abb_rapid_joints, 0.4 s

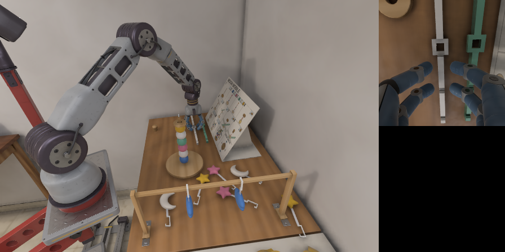R joints -25 52 87 0 41 47, 868 265 788, 1 0 -100, 93 -37 1, 24, tips 19 -20 147, 18 20 146, -18 19 146, -18 -20 146. Torso joints 387. Base. Camera 457 -575 1382, 35 77 -53, 89 -45 -8
MoveAbsJ [-24.7,51.8,87.3,-0.2,40.6,46.8], vmax, fine, tool0;
g_MoveTo 24.1;
Set_thumb [18.9,-20.2,146.7];
Set_index [18.4,19.9,146.5];
Set_middle [-18.4,19.3,146.3];
Set_ring [-18.4,-19.9,146.5];
Set_torso [387.2];
Set_base [0.0,0.0,0.0];

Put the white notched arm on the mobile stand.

MoveAbsJ [-24.6,53.8,86.9,0.5,39.3,45.6], vmax, fine, tool0;
g_MoveTo 17.1;
Set_thumb [18.9,-15.2,146.7];
Set_index [18.4,14.9,146.4];
Set_middle [-18.4,15.3,146.3];
Set_ring [-18.4,-14.9,146.5];
Set_base [-0.1,-0.1,0.0];
